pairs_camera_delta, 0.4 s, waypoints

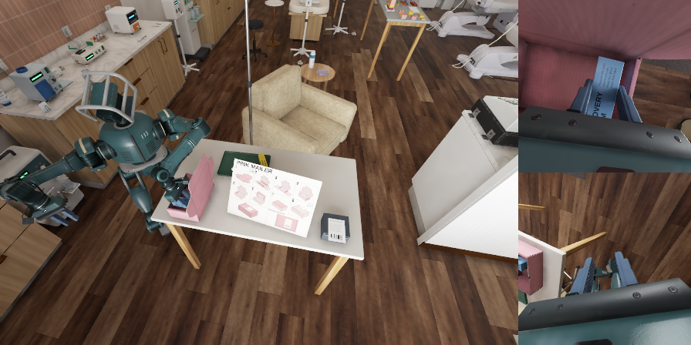R -806 204 1002, 32 65 69, -90 44 0, 35. L -359 146 1171, 38 66 65, -22 75 -63, 39. Base. Camera 1929, 0 -64 -76

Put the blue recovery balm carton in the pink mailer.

R: position x=+0 y=+0 z=+0 | L: position x=+1 y=+34 z=+40 rotation rx=-0.1 ry=+0.0 rz=+0.1 grip=-4 | base forward=+0 left=+0 turn_left=+0.0
